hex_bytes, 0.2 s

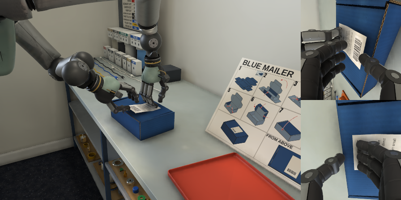R 22 372 886, 9 99 6, -82 10 -57, 20, tips 0 -20 145, 23 18 147, 0 18 146, -23 18 146. L -76 349 817, 64 60 48, -49 80 -35, 22, tips 0 23 145, 23 -15 147, 0 -17 147, -23 -16 146. Base. Camera 1265, 0 39 92, 100 0 0

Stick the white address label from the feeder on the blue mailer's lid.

800800800800800800D388008008008008008008008008008008008007D486274B75E822823CF28007DB8008007F47FD8008008008007F27FE800800800
